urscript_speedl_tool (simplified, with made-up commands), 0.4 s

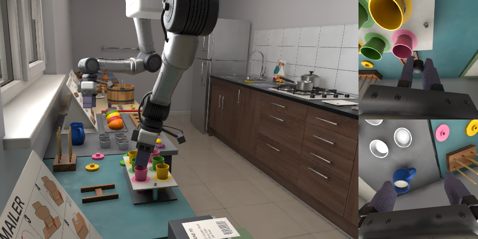R -391 277 1325, 3 99 -15, 12 -15 -98, 94. L -100 347 868, -23 97 0, -1 -1 -100, 20. Base. Camera 1262, 1 24 97, 100 -4 0

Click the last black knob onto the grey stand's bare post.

right: speedl(in_tool([0.000, 0.000, 0.000, 0.00, 0.00, 0.00]), a=5)
right: rq_move(0)
left: speedl(in_tool([0.115, 0.009, 0.060, 0.04, 0.02, 0.10]), a=5)
left: rq_move(225)
set_base([0.000, 0.000, 0.000])
